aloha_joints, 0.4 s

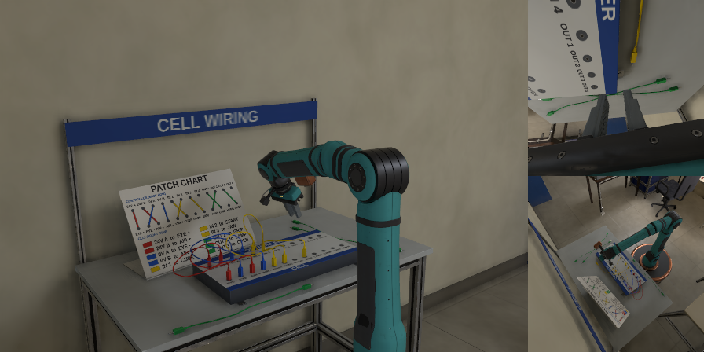R joints 10 -2 106 -30 68 79, 639 -210 135, 8 -49 -87, 98 18 -1, 23. Camera -681 878 694, 79 -57 -24, -59 -81 -2
[0.177, -0.038, 1.846, -0.529, 1.193, 1.375, 0.21]

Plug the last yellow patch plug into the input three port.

[0.108, 0.127, 1.881, -0.832, 1.194, 1.839, 0.21]
